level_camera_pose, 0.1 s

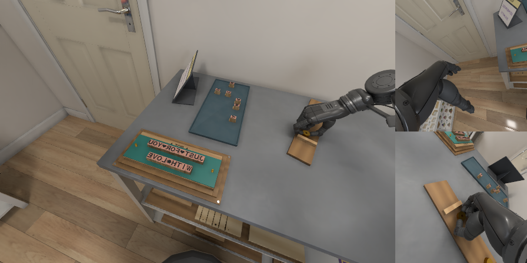R 394 399 350, 0 100 0, -99 0 13, 11, tips 17 28 107, 18 64 108, 7 43 74, -10 40 66, -22 39 60. L -381 128 114, 0 100 0, 20 0 -98, 96, tips 15 12 123, 21 -106 124, 4 -106 125, -13 -107 122, -28 -104 102. Base. Head -12 35. Camera 405, 4 75 66, 100 -5 0
R599600338500600500401500513011t500500500i500500500m500500500r500500500l500500500 L405532279500600500520500402096t500500500i500500500m500500500r500500500l500500500 B500500500 E500500

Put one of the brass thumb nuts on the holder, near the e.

R599600338500600500401500513008t500502499i501495498m500500497r500500497l501500498 E501499
